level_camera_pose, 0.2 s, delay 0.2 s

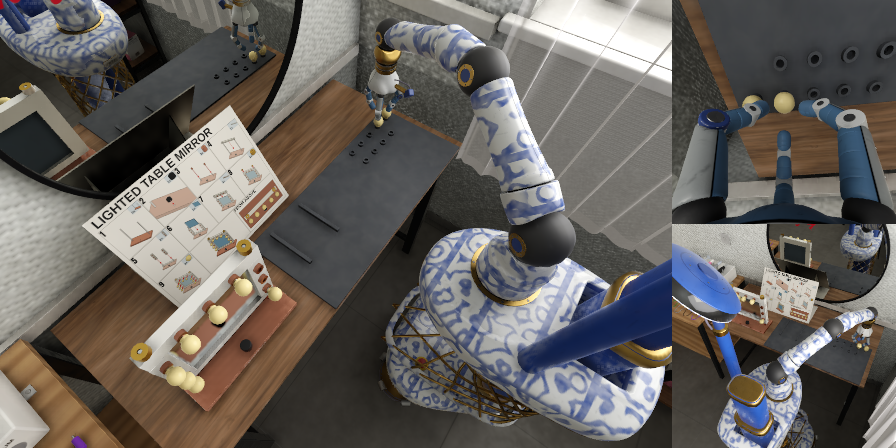R 140 823 900, 0 100 0, -96 0 -29, 40, tips 0 -28 146, 24 14 146, -24 14 146. Base. Camera 905, 0 86 51, 100 0 0
R535706475500600500404500471040t500500500i500500500m500500500 B500500500

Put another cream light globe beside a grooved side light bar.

R535713475500600500404501471040
